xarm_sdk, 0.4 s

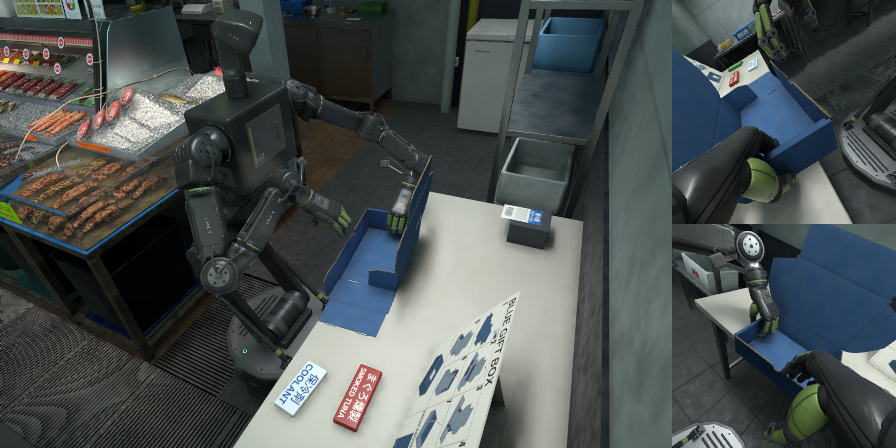R 312 -36 128, -17 26 -95, 94 32 -8, 74, tips 15 4 125, 21 92 126, 4 95 126, -12 95 122, -27 89 109. L 444 148 28, -16 3 -99, -6 100 4, 8, tips 16 -39 124, 21 -61 126, 4 -62 124, -13 -61 120, -27 -59 109. Base. Camera 849 -871 870, -42 68 -60, 88 48 -7
right.set_servo_cartesian([311.6, -36.2, 127.8, -175.0, -17.4, 107.3])
right.set_gripper_position(658)
right.move_thumb(15.3, 3.8, 124.9)
right.move_index(20.7, 91.6, 126.1)
right.move_middle(4.0, 94.6, 125.6)
right.move_ring(-12.4, 94.5, 121.8)
right.move_little(-27.2, 88.6, 109.2)
left.set_servo_cartesian([443.6, 148.3, 28.4, 177.6, -9.2, -176.2])
left.set_gripper_position(68)
left.move_thumb(16.4, -38.8, 123.6)
left.move_index(21.3, -61.5, 125.9)
left.move_middle(3.8, -61.5, 124.2)
left.move_ring(-12.5, -61.1, 120.4)
left.move_little(-27.4, -58.6, 109.5)
base.move(0.0, 0.0, 0.0)

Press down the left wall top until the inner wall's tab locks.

right.set_servo_cartesian([336.7, -76.4, 126.0, -172.1, -23.4, 110.4])
right.set_gripper_position(487)
right.move_thumb(15.3, 12.7, 124.8)
right.move_index(20.7, 80.8, 125.6)
right.move_middle(4.0, 82.4, 125.6)
right.move_ring(-12.4, 81.5, 121.7)
right.move_little(-27.6, 83.7, 109.3)
left.set_servo_cartesian([441.9, 137.3, 78.1, 177.0, -9.3, -172.7])
left.set_gripper_position(513)
left.move_thumb(15.3, -9.8, 124.7)
left.move_index(21.2, -83.7, 125.5)
left.move_middle(3.8, -83.3, 125.4)
left.move_ring(-12.6, -82.9, 121.6)
left.move_little(-27.4, -82.3, 110.0)
